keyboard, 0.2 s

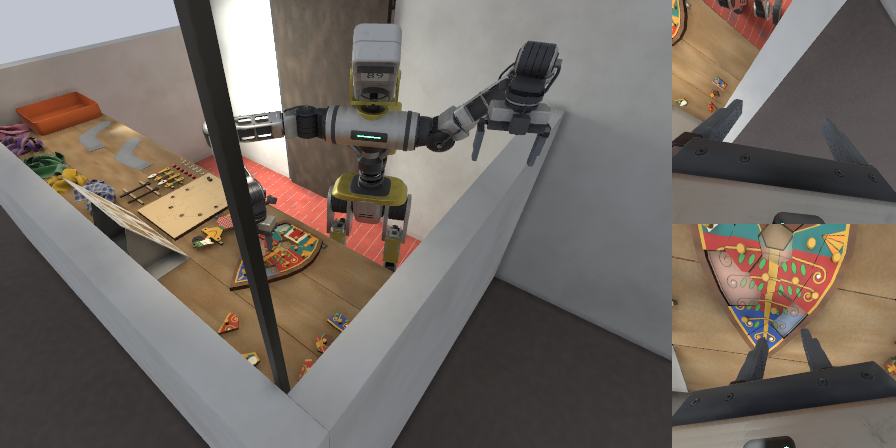R -252 826 841, 0 100 0, 96 0 -27, 46. L 375 421 708, 0 100 0, 98 0 -21, 110. Base. Camera 960, -1 66 75, 100 1 0

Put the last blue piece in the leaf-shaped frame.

R> d33 s29 e8
